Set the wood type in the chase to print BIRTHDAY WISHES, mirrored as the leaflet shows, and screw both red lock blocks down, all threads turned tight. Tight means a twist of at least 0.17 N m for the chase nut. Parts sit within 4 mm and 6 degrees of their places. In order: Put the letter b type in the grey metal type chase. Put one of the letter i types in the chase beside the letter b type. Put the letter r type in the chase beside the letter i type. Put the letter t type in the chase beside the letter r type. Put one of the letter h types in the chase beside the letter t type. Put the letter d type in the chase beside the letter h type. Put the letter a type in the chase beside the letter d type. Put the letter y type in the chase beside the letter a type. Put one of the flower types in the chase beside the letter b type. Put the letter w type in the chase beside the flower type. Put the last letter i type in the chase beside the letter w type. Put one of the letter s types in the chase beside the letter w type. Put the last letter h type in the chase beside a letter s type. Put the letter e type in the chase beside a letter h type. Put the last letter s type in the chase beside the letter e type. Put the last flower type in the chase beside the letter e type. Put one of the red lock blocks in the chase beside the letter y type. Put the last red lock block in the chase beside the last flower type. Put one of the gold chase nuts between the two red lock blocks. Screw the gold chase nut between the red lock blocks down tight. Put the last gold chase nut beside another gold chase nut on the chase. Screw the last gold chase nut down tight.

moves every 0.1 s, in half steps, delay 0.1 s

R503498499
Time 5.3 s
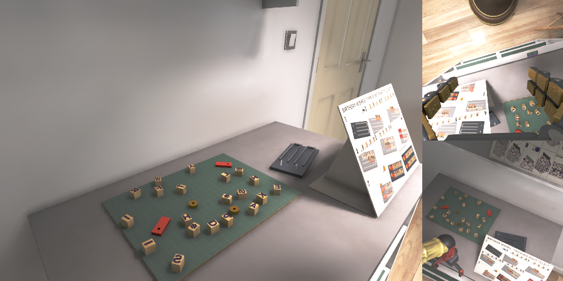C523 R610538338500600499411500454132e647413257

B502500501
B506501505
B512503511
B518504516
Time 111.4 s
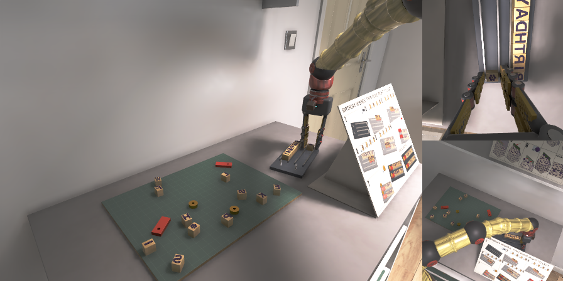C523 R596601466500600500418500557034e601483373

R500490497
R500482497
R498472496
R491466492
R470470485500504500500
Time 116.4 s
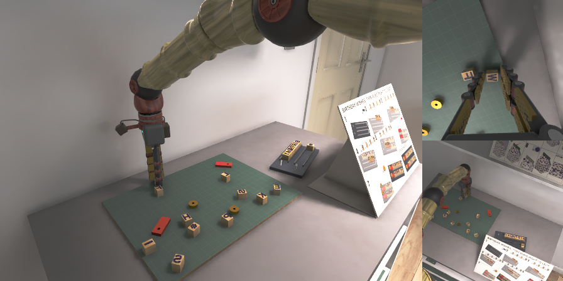C523 R460602411500600500466500594034e530492343

hold
hold
hold
hold
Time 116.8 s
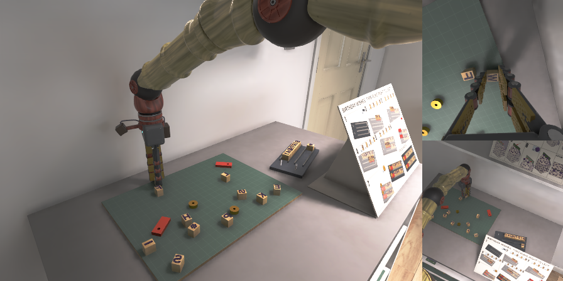C523 R460602411500600500466500594024e530492343

hold
hold
R501496499500500500496
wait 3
R504496498
hold
hold
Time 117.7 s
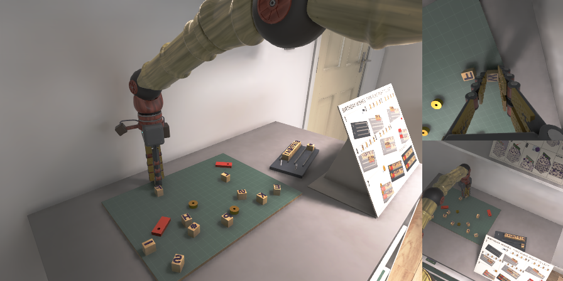C523 R460602411501600500466500594024e530492343

hold
R503486497
R503476497
R506462500
R511456502500498500500
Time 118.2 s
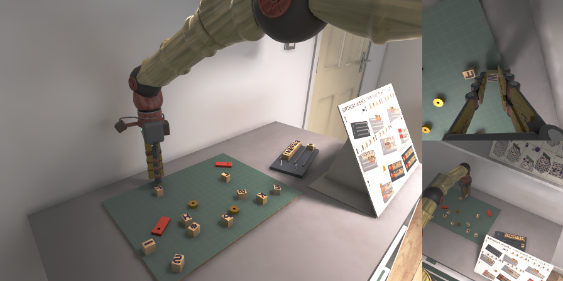C523 R460600411500600500466500594024e530490343

R527456509500496500500
R550464517500494500500
R579476527500490500500
R602486538500488500500
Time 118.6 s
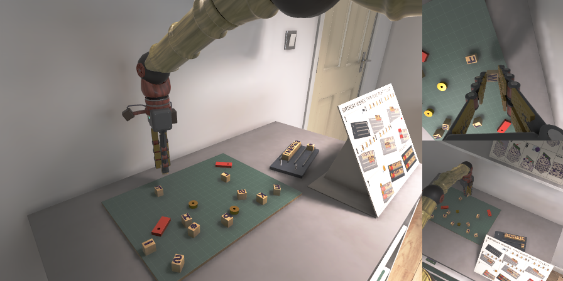C523 R465593413500600501464500593024e534482343

R615494541497486500500
R619496545499484499500
R619498545499484499500
R619496543500484497500
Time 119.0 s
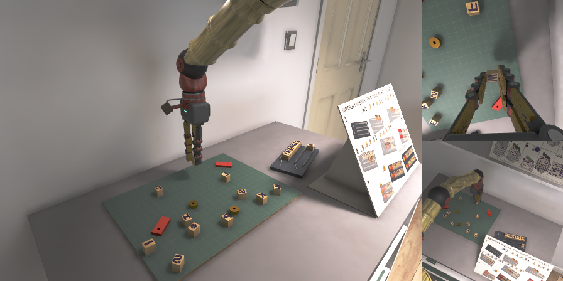C523 R488591422500600500454500589024e546473348

R619496543501484499500
R619494543501486499500
R619496543499486499500
R616496543501484499500
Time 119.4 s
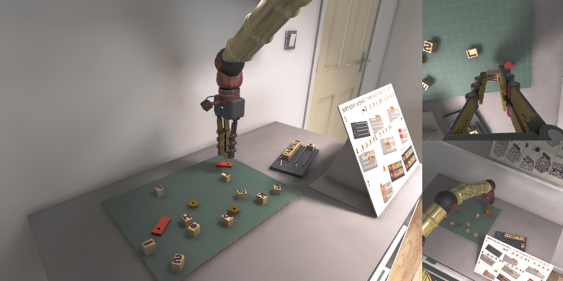C523 R517591433500600500443500582024e560468353

R616498543501484499500
R617496541501484499500
R617494541500484497500
R617494541500486497500
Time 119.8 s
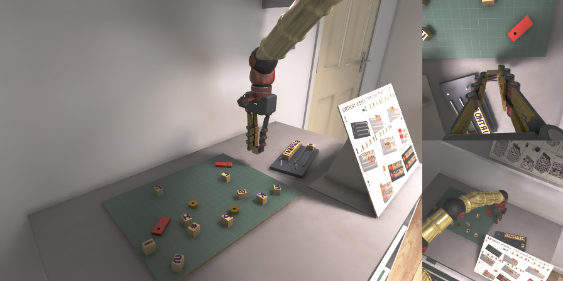C523 R543591443499600500433500574024e573466358

R618496544501486499500
R619496543500484500500
R617496541500484500500
R615498541501486499500
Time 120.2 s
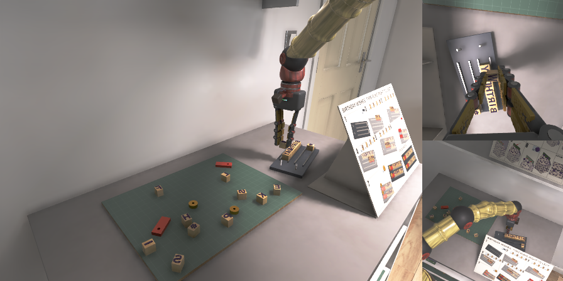C523 R568591453499600499425500566024e586468363

R605504538501486499500
R589508531501488499500
R563506521501492499500
R539502511501496499500
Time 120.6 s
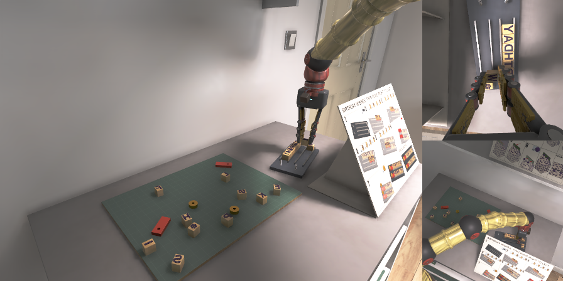C523 R590593461499600499419500559024e598473368

R517500502501498499500
R504498498
hold
hold
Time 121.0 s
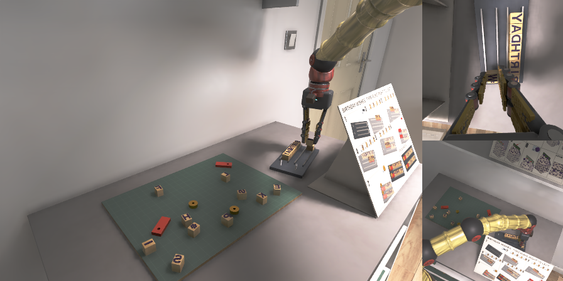C523 R593594462500600500418500557024e600475369

hold
hold
R498496496
R497496494
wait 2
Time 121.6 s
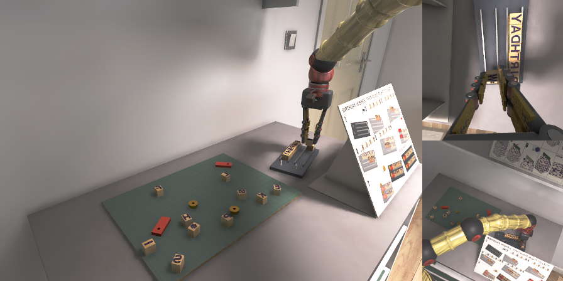C523 R593594462500600500418500558024e600475369

hold
R501504496
R501514496
R498518496
R500514497
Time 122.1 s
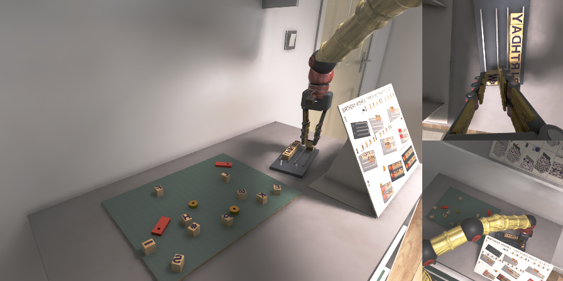C523 R593596462500600500418500558024e600476370

R501506496
R503502494
R503502494
R503506497
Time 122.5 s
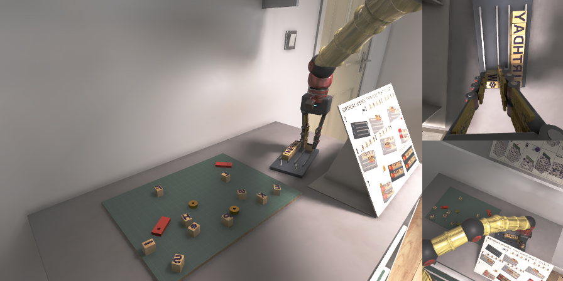C523 R593599462500600500418500558024e600477370

R501506499
R501504499
R503502500
hold
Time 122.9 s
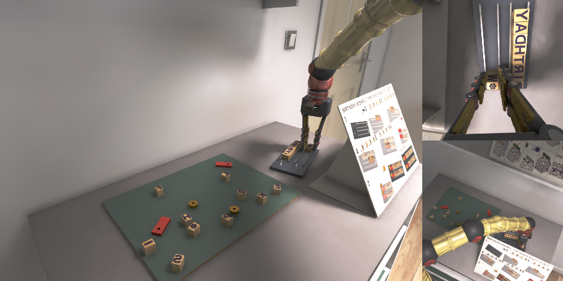C523 R593600462500600500418500558024e600479371

R501496499
hold
hold
R500496497500500500510
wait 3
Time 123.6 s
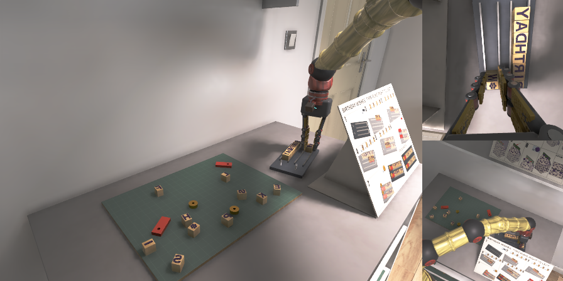C523 R593601462500600500418500558024e600479371

hold
hold
hold
hold
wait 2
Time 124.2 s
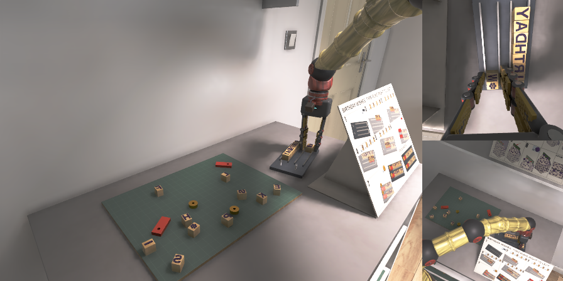C523 R593601462500600500418500558034e600479371

R500488497
R500480497
R498470496501498499500
R494468489
R477470475500494500500
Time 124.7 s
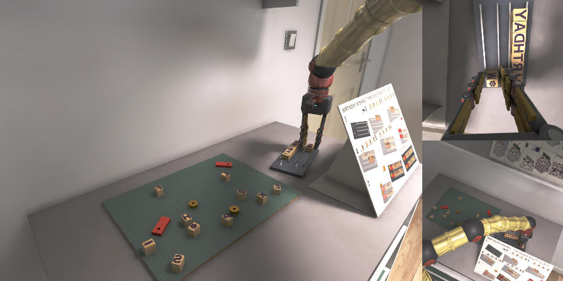C523 R593599462500600500418500557034e600477370

R458478460500488500500
R436486440500482500500
R421492423500478500500
R411494417500476500500
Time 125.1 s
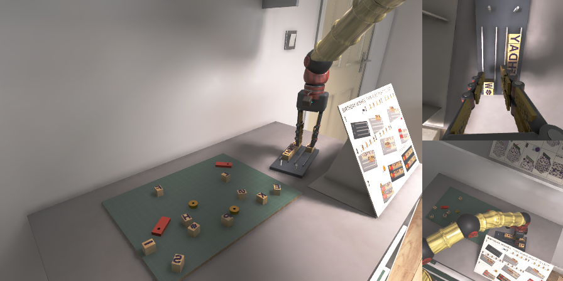C523 R587594456500600500415500552034e596469365

R408496414499474501500
R406498413497474500500
R408498414497476500500
R407496415499476501500
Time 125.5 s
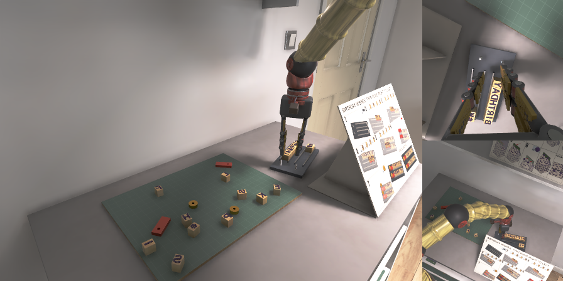C523 R565594436500600501406500533034e585459356

R406496413499474501500
R406494413499474501500
R406496413499474501500
R408496414499474501500
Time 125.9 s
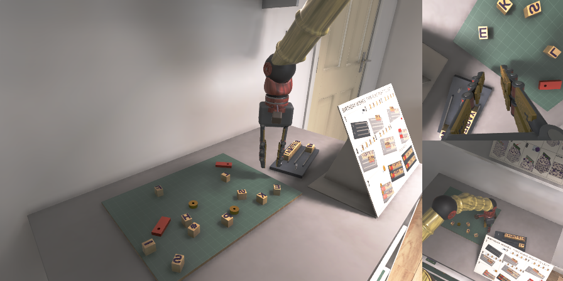C523 R544594418500600501401500515034e575453346

R408498414499476501500
R408496414499476501500
R406496413499474501500
R406496413499474501500
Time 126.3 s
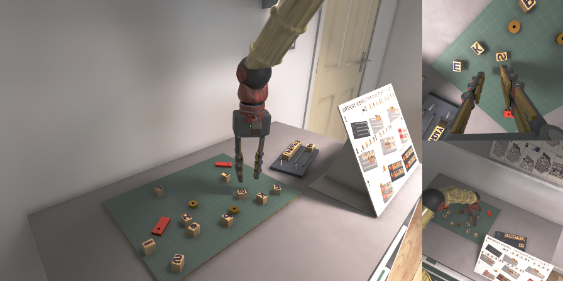C523 R524594400500600500400500496034e564450337

R406496413499474501500
R407496415499474501500
R407498415499476501500
R407498415499476501500
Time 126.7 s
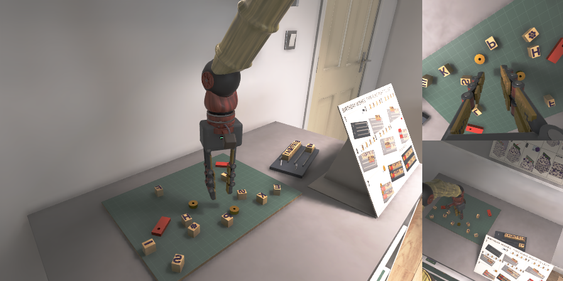C523 R504594381500600501403501476034e554449327

R408496414499474501500
R409496415499474501500
R411496417499476501500
R417498425499478501500
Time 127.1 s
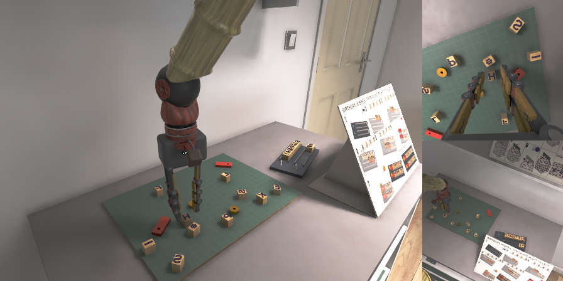C523 R486594365501600500408501460034e543450317

R430500437499480501500
R450498456499486501500
R474498473499492501500
R491496489
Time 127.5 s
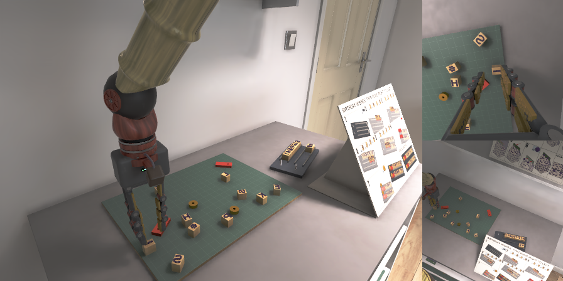C523 R468594349501600501416501446034e535453310

R500496497
hold
hold
hold
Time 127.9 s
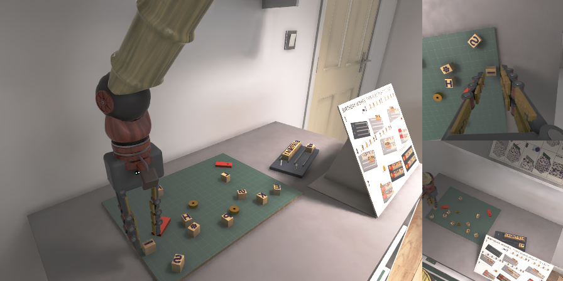C523 R466594347501600500417501444034e534453309

hold
R504498504
Re489500509
hold
R503496500
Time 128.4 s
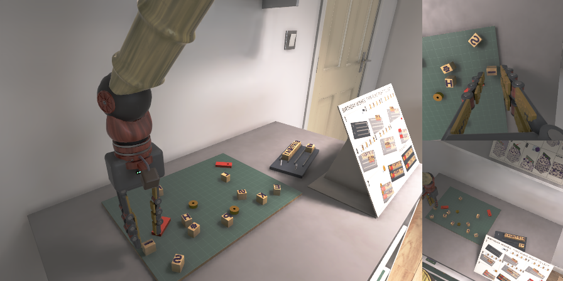C523 R466594348500600500417500444034e534453310

hold
hold
R504504501500496500500
R506516503500494500500
R504526501
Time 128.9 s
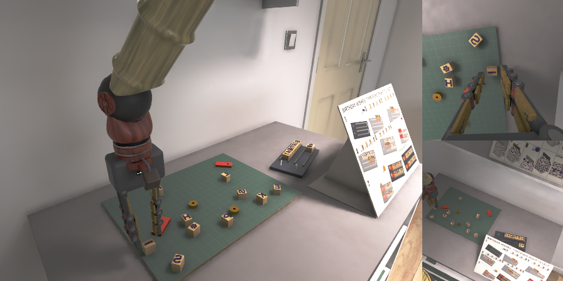C523 R467595348501600500418501443034e534453310

R503528500
R504524498
R504516498
R503504500
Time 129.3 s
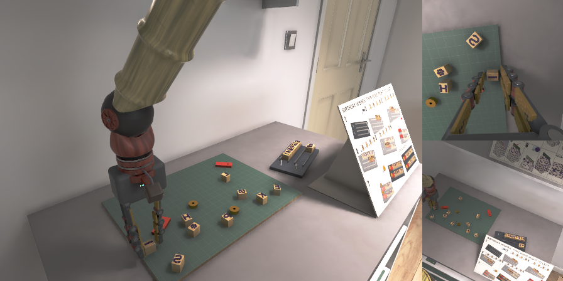C523 R467602348501600500418501442034e532457311

hold
R501496501500500503487
hold
R503496500500500500500
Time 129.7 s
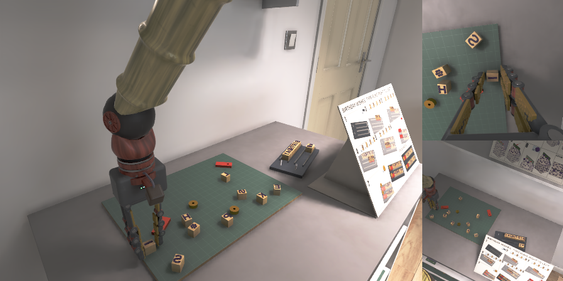C523 R467602348500600500418500442034e531457312

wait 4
R503496500500500500496
hold
hold
hold
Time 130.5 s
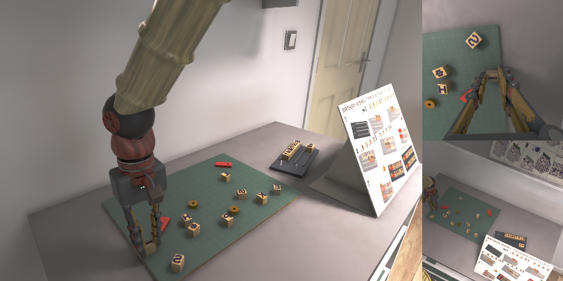C523 R467602348500600500418500442024e531457312

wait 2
R503488500
R503476500
R504462501
R509456505500502500500
R523458519500506500500
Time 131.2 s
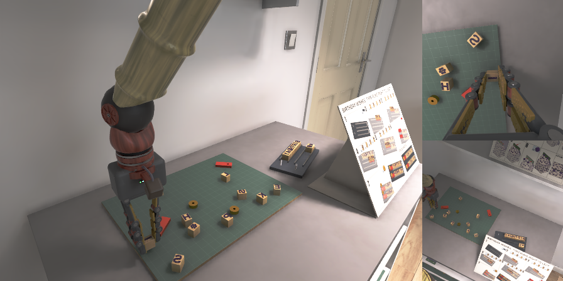C523 R467599348500600500418500442024e533455311

R539462534500510500500
R561476552500516500500
R579488568500522500500
R589496578499526499500
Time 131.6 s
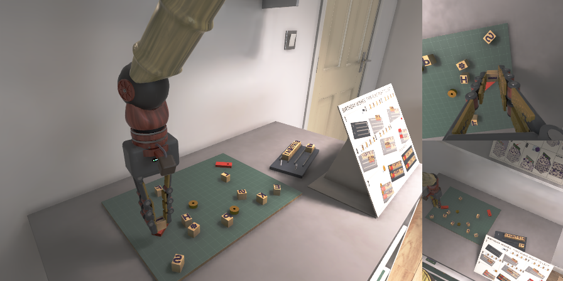C523 R473591353500600501415500447024e539449313

R593496582499526499500
R593496582500526500500
R593496582501526499500
R595496580501526499500
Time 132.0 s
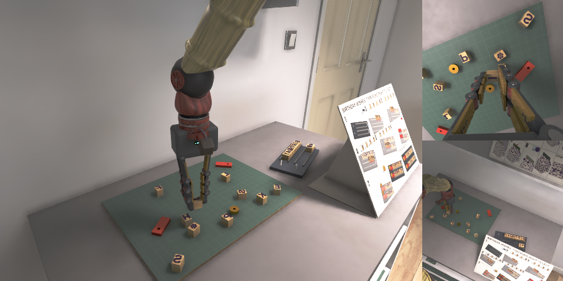C523 R494591372499600499406499466024e550447322

R593498582501526499500
R593496582501526499500
R593498582501526499500
R593498582501526499500
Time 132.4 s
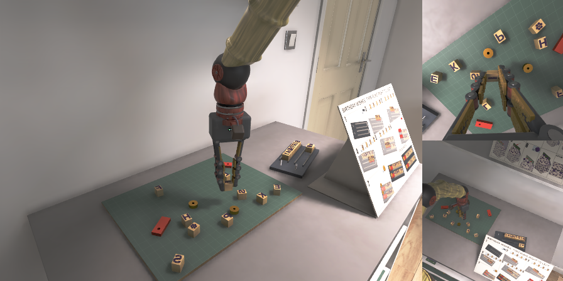C523 R514591390499600499401499485024e560447331

R595496580501526499500
R593496582501526499500
R592496580501526499500
R592496580503526497500
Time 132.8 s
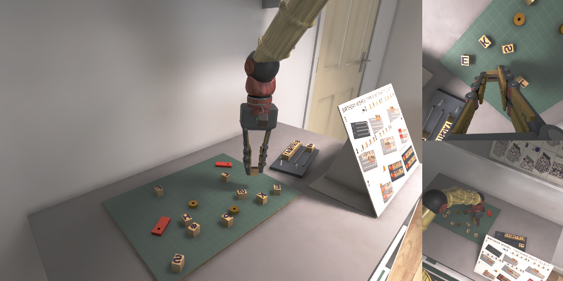C523 R531591406499600499400499503024e570449341

R592496580503526497500
R590498579501526499500
R590496579503526500500
R590496579503526500500
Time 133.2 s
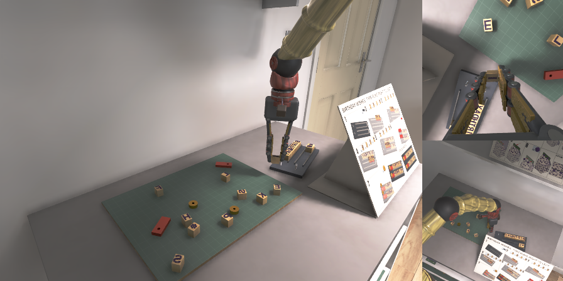C523 R554591426500600499403500525024e580454350

R590496579501526499500
R590496579501526499500
R589498578501526499500
R582502571501524499500
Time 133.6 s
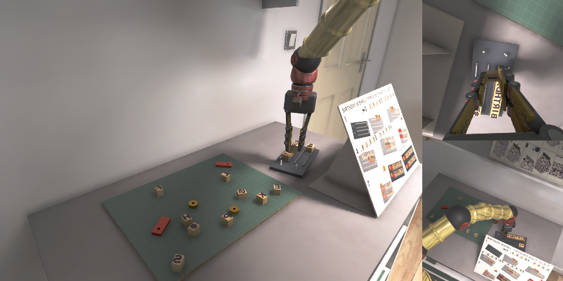C523 R574591444500600499410500543024e590461359

R570506560504520498500
R548508539504514498500
R529504522501508499500
R512500508
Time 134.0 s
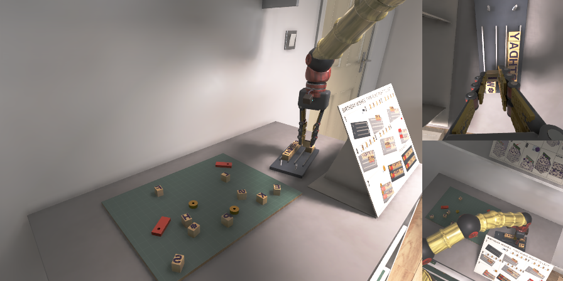C523 R589593457500600500417500556024e598470366

hold
hold
hold
hold
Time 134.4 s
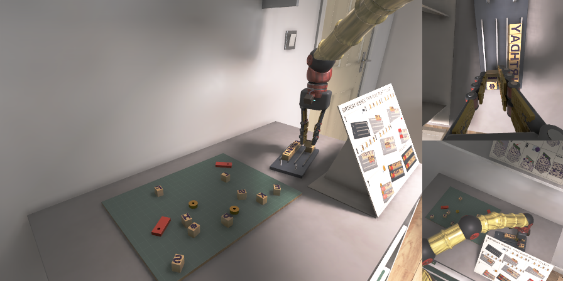C523 R590593459500600500418501557024e599472367

hold
R500496494
R498496493
hold
hold
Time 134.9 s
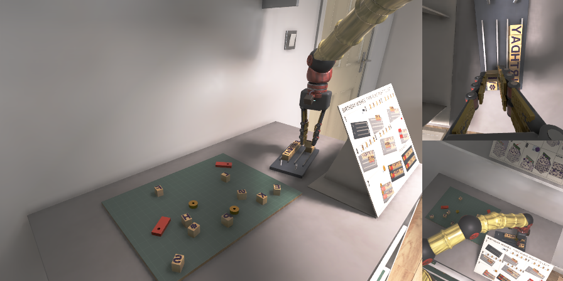C523 R590594458500600500418500557024e598471367

hold
R500504497501502501500
R500514497
R501518496
R501514496
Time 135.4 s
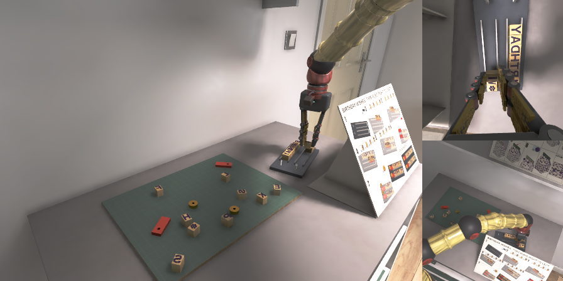C523 R590595458500600500418500558024e599472368

R501508496
R501504496
R501504496
R501506496
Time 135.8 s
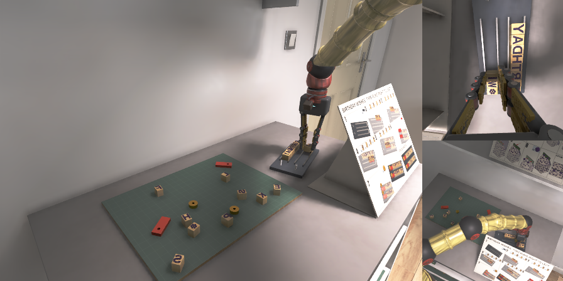C523 R590598458500600500418500558024e599474368

R503506497
R503504500
R503502500
R503498500
